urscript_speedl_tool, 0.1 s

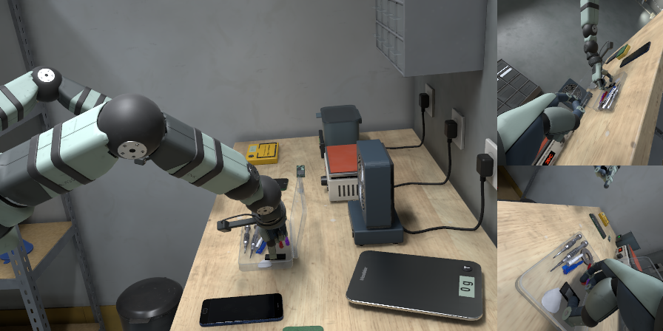R -8 552 917, 9 100 -1, 8 1 100, 18, tips 14 18 91, 14 60 91, 5 37 62, -8 34 55. L -159 467 1139, 39 88 -27, -73 47 49, 0, tips 27 -65 79, 24 -92 102, 4 -33 54, -8 -32 50. Camera 565, -4 36 93, 99 11 0

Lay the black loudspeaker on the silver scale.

speedl(in_tool([-0.002, -0.023, 0.014, 0.00, 0.00, 0.00]), a=5) # right
rq_move(198) # right
set_thumb([0.000, 0.000, 0.000]) # right
set_index([0.000, 0.000, 0.000]) # right
set_middle([0.000, 0.000, 0.000]) # right
set_ring([0.000, 0.000, 0.000]) # right
speedl(in_tool([0.000, 0.000, 0.000, 0.00, 0.00, 0.00]), a=5) # left
rq_move(255) # left
set_thumb([0.000, 0.000, 0.000]) # left
set_index([0.000, 0.000, 0.000]) # left
set_middle([0.000, 0.000, 0.000]) # left
set_ring([0.000, 0.000, 0.000]) # left
